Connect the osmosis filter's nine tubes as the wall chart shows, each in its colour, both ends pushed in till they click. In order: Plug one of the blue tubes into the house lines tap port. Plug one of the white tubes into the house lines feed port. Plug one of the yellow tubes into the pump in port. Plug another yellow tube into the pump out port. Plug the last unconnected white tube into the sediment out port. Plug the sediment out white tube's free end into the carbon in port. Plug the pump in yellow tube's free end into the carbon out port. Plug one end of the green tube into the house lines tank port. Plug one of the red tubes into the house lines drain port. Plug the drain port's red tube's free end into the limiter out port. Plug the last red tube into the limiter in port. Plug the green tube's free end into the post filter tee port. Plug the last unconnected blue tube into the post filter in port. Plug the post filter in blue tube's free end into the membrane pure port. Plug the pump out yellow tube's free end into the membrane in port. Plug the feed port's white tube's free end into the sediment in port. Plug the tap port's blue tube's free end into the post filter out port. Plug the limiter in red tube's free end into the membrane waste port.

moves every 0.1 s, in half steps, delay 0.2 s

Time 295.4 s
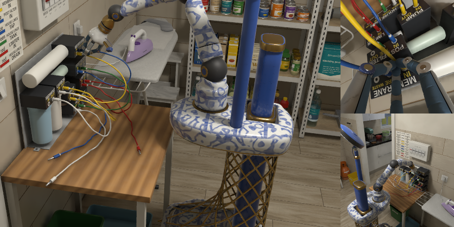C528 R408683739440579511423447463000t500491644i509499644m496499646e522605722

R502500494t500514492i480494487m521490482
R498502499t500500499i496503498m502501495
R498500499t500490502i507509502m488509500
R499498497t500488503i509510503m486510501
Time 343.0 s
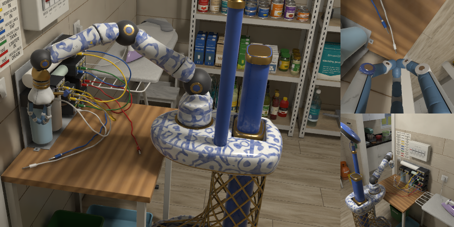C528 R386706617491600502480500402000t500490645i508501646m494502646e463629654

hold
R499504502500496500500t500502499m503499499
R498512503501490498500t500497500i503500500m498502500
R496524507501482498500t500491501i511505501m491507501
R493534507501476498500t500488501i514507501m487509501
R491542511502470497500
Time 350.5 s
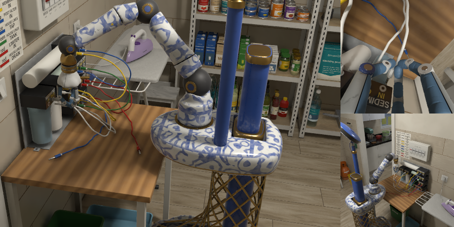C528 R406706653495600501479500402002t500488647i509505645m498504642e481613676

R496500499500502500500t500511494i488493493m505494496
R491502499499504502500t500512494m506493496
R485504497499506504500i488492492
R482504495501508506500
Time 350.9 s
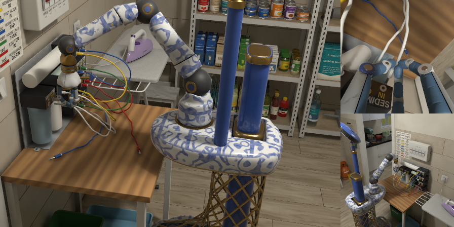C528 R405706652495600501477499403002t500488647i508505645m498504642e481614676

R482502498499508504500
R484502499501506503500i487493492
R483500501
R483500501
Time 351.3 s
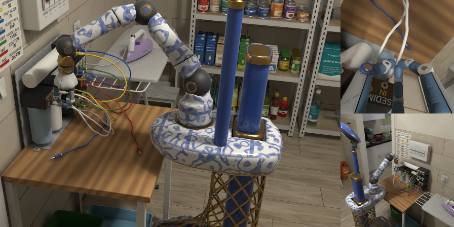C528 R401707652492600501472499404002t500488647i508505645m498504642e479615675

R483498503
R483496503
R486494503
R489494502
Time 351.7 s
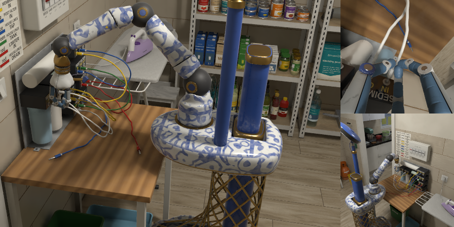C528 R397707652492600502472499404002t500488647i508505645m498504642e476618674

R489496502t500508496i492495495m502496499
Rt500501498i500500499m493501502
Rt500496500i506503501m488504504
Rt500495500i507504501m486505504
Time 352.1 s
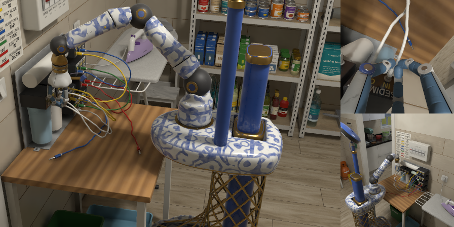C528 R396706653492600502472499404003t500487647i509505646m498504643e475618674

Rm486505504
Rt500498500i503502501m488503503
hold
hold
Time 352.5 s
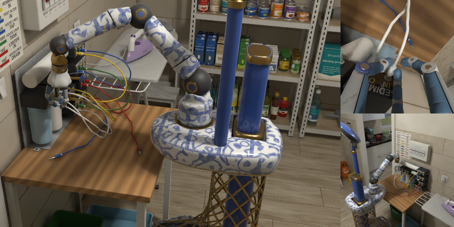C528 R395706653492600502472499404020t500482647i515509647m484510647e475618674

hold
R500500500501500503500m498499501
R504502501503496517500
R512502501507494529500m499499501
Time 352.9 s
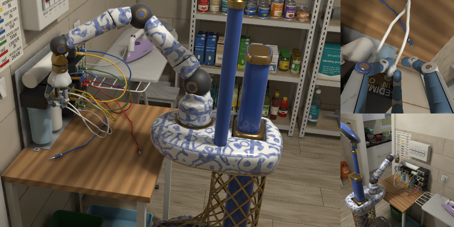C528 R395706653491600502472499404022t500482646i516509647m482510647e476618674

R516502498508494534500m500498500
R514502500507494536500m502498499
R514502500507492536500m503498499
R516502498508492534500t500503500i497498500m503499499
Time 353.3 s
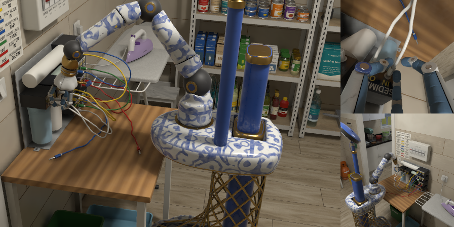C528 R397707653466594507477499403022t500482646i516509647m481510648e486608671

R513500499508496524500t500503499i495497498m507497497
R506500499503498514500t500511495i485491492m517491491
R503500499502498511500t500519489i476486483m526486483
R503500499502498511500t500499502i502501502m499501502
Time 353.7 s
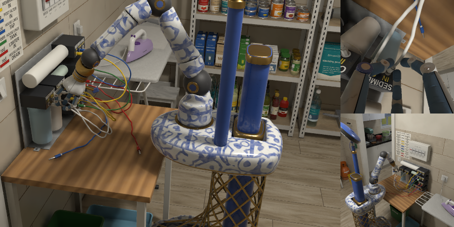C528 R399707652448585509481499402010t500487645i511506645m488506645e493602663

R504504498502498508500t500500501i498499500m498501502e505494470
R506512499503498507500t500507497i490494495m506496497e504494440
R504500501503498509500t500511494i486491491m511493493e513494415
R503490499502500508500t500507497i492494495m506496497
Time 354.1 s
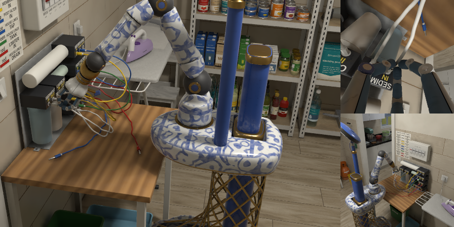C528 R399708652442581510483500401003t500489645i508506645m493504644e495601654

R503492499t500504498i496496497m502499499
Rt500503499i498498499m499501501
R502498501500500500500i497497499m500500501
Rt500511495i488492493m509495495
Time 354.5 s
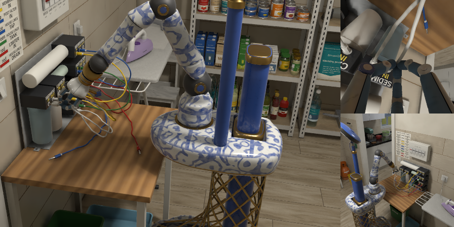C528 R400707652439579510483500401002t500488646i507506645m494503643e497600647

Rt500519489i478486483m519489485
R500500500t500523485i474483477m523487480
Rm523487480
R494498501t500522486
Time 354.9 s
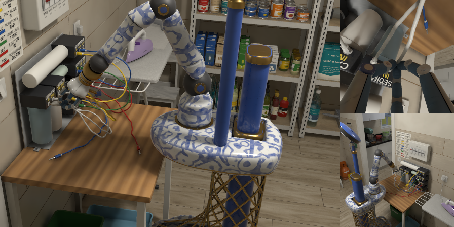C528 R400707652439579510483500401000t500490645i505504644m495502643e497600647

R489498502e493502503
R483498503e489504502
R478498504i475484479e487506506
R474498507e486508507
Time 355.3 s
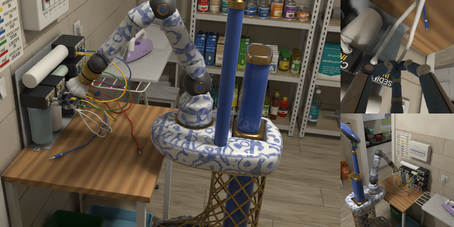C528 R398707652440579510483500401000t500492645i505504644m495501643e496600648

R472498506
R470498506
R473500504
R479498503i473486478
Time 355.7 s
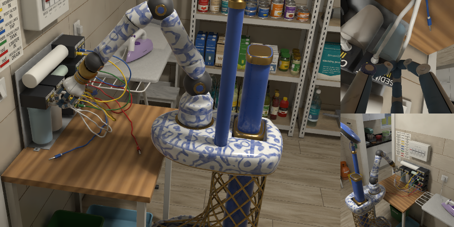C528 R395706653440579510483500401000t500492644i507503645m497502642e493602650

Rm521488482
hold
hold
R487500501
R493500500e501500484
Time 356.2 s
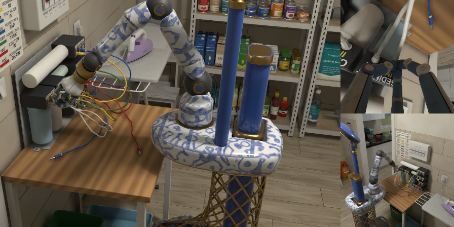C528 R394706653440579511483500402000t500492644i507503645m497502642e493602650

R498500499t500513491i481490485m513492489e504498479
R501500498t500499498i497500496m498501499e506498484
R501500498t500490502i509507502m487507504e503498488
Rt500488502i511508502m485509505e501500491
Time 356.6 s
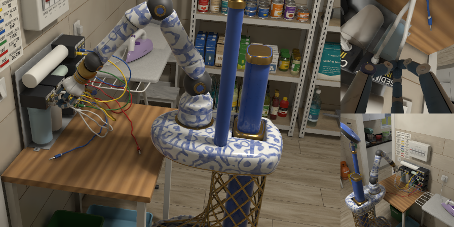C528 R396706653440579510483500401000t500491644i507503644m497502642e494601647

R499496502t500488503i511507503
R503494499t500495501i509505502m494504502
R514484497i503501501m498501501
R528474494t500501500i499499500
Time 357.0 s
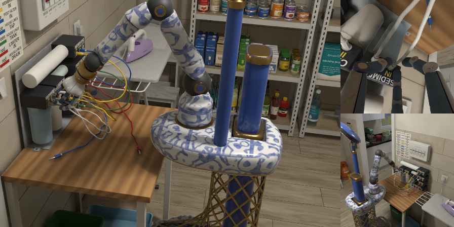C528 R396706653439579510483500401026t500479647i519511647m483510646e495601647

R539462492
R544460488499500497500t500501500
R538480475498502492500
R527506460497502486500
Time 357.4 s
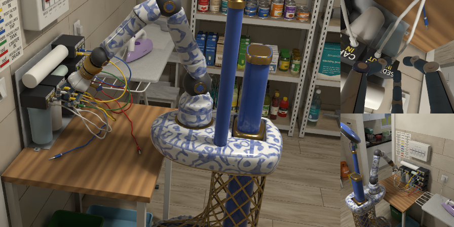C528 R403698651440579510483500401025t500479647i518511647m482510647e505596649

R511534447494504479500
R500556442493504474500
R492570447494504472500
R487578455493504474500
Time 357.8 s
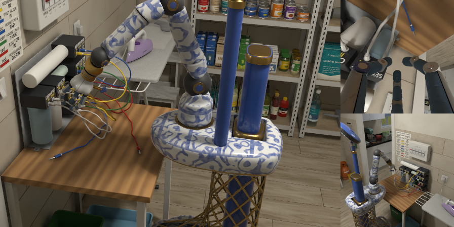C528 R407705640452587509480499402025t500480647i518510647m482510647e500598649

R483580467493504474500
R482582481493504474500e416556518
R484582499492504476500e420562538
R488582518492504476500e425568556
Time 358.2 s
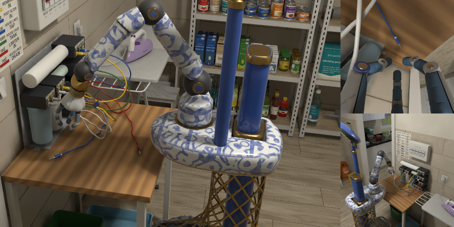C528 R404723633472596506477499403025t500480647i518510647m482510647e481609649

R493572532494504479500e441562559
R499560538497504483500
R501542527497502491500
R498524513498500496500
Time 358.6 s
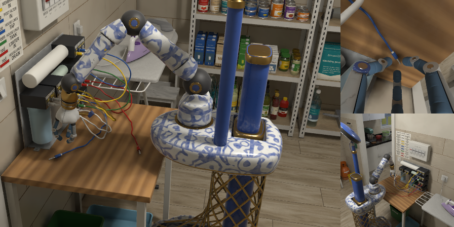C528 R403739639488599503473499404025t500480647i518510647m482510647e468623660

R499510504
hold
hold
hold
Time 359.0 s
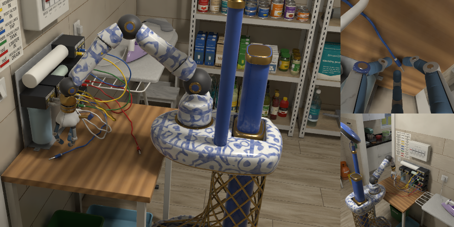C528 R403743640490600502473499404025t500480647i518510647m482510647e466625662

hold
R499500497 B500499500
R497500493 B499497500
R496500492 B499496500
R497498491 B499494500
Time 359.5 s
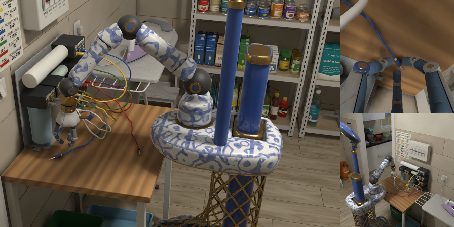C528 R403743640490599502473499404025t500480647i518510647m482510647e466626662

R494500487 B498493500
R493500486 B497492500
R491498482 B497491500
R491498482 B497489500
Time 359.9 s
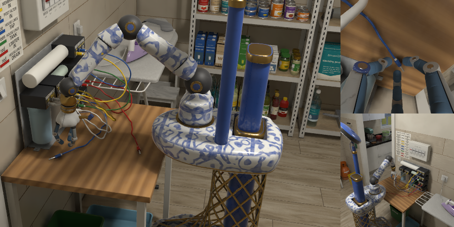C528 R403743640490599502473499404025t500480647i518510647m482510647e467627663

R489500481 B497488500
R488500478 B497487500
R488500475 B497487500
R489498473 B496486500
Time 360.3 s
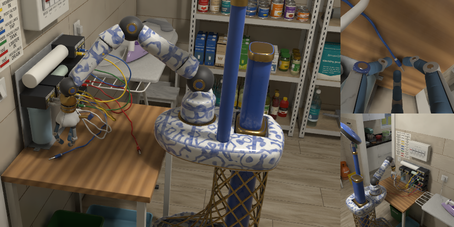C528 R403743640490600502473499404025t500480647i518510647m482510647e467629666

R489498473 B496485500
R489500473 B496485500
R484500473 B496485500
R486500471 B496484500
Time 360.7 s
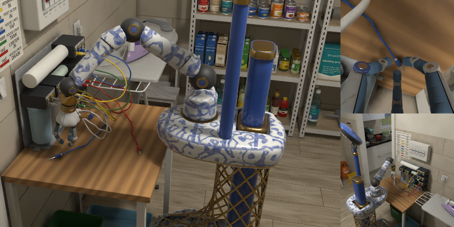C528 R403743640490600502473499404025t500480647i518510647m482510647e468631668

R488500471 B496484500
R487498472 B496484499
R486498471 B496485499
R486500474 B496485500
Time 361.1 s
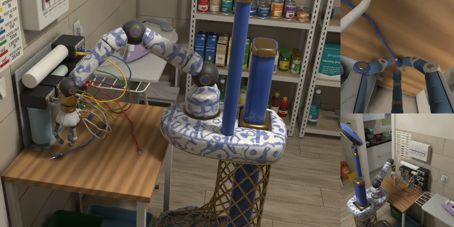C528 R403743641490600502472499404025t500480647i518510647m482510647e470634671

R488500475 B496486500
R488500475 B496486500
R489500476 B496487500
R490500479 B497488500
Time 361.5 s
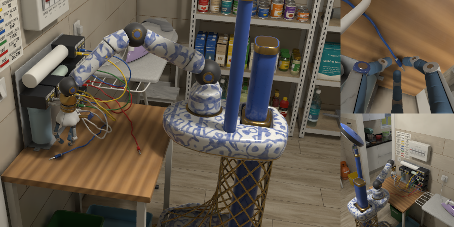C528 R403743641491600502472499404025t500480647i518510647m482510647e471638673

R492498480 B497489500
R491500482 B497490500
R492500483 B498491500
R493500486 B498492500
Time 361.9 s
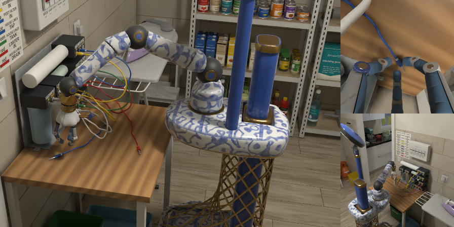C528 R404743641491600502472499404025t500480647i518510647m482510647e472641675

R495500489 B498493500
R497498493 B499495500
R496498495 B499497500
R496500495 B499498500
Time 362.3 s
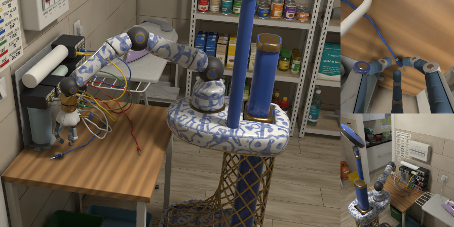C528 R404743642490600502472499404025t500480647i518510647m482510647e473642676

hold
hold
hold
hold
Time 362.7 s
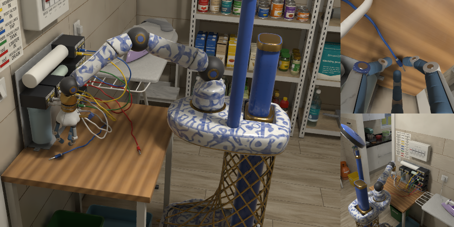C528 R403743642490600502472499404025t500480647i518510647m482510647e473643676

R494510501
R488522504e489526505
R481534504e484540509
R478542504
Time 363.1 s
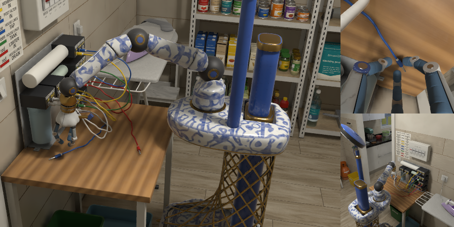C528 R402745642491600502472499404025t500480647i518510647m482510647e472646677

R481540504
R488532504501500503500
R493526503
R497522501
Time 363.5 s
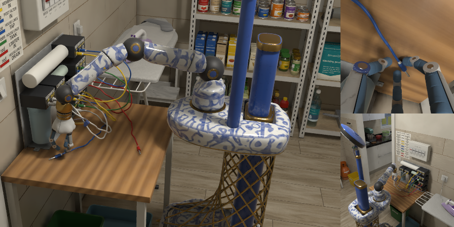C528 R398754643490600502472499404025t500480647i518510647m482510647e469654676

R498516499
R500514500t500503500i497498500m503498500
R500512500t500505500i495497500m505497500
R503510499t500505500
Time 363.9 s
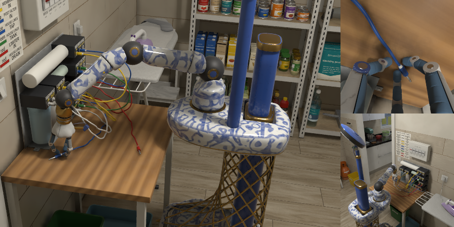C528 R398758643490599502472499404024t500480647i517510647m483510647e468658676

R503512499t500505498i493496497m507496497
R501512503t500512494i486492492m516491491
R502510504i487492493m514492492
R503508499t500513494i484489491m515492491
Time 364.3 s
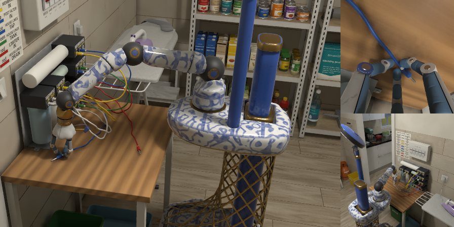C528 R398759643490599502472499404009t500486645i510508645m490505644e468658676

Rt500515492i481487487m519491487
Rt500516491i480487486m520491486
hold
R502504501
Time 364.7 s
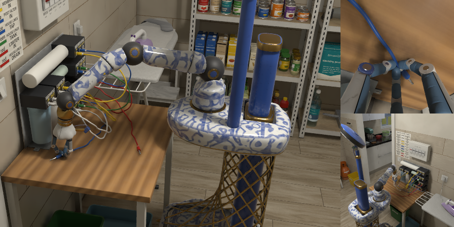C528 R399759643490599502472499404004t500490644i508506644m491502644e468658676

R503494502
R506478502
R508456498t500512493i483489488m518493488
R511446498t500507497i490493494m511497494
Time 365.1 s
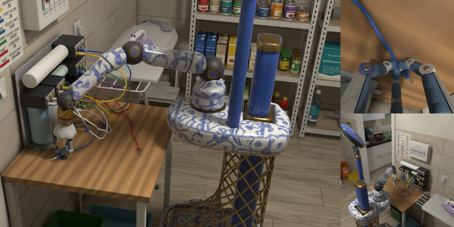C528 R399757643490599502472499404004t500490644i508506644m491502644e469655676

R510452499t500504498i493495496m508499496
R507464500
R503482499i492494496
Rt500505498
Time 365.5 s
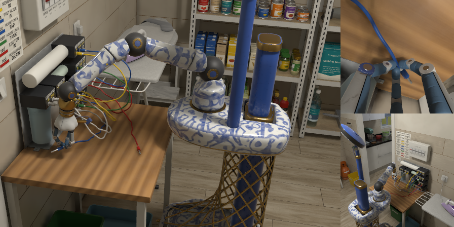C528 R401747642489599502472499404005t500490644i509507645m491502644e471647678

Rm508499497
hold
R500498500t500506497i491494495m507499497
Rm507499497
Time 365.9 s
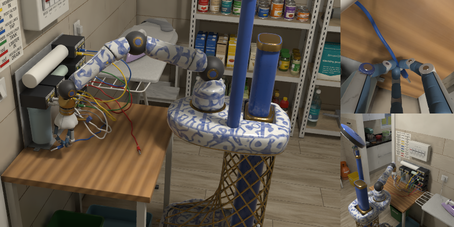C528 R401746642490599502472499404004t500489645i510507645m492502643e471647678

Ri490493495
hold
hold
hold
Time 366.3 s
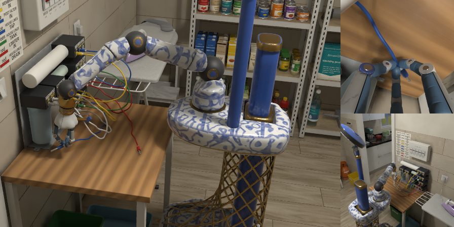C528 R401746642490599502472499404004t500489645i510506646m492501644e471647678

hold
Rm507499497
hold
hold
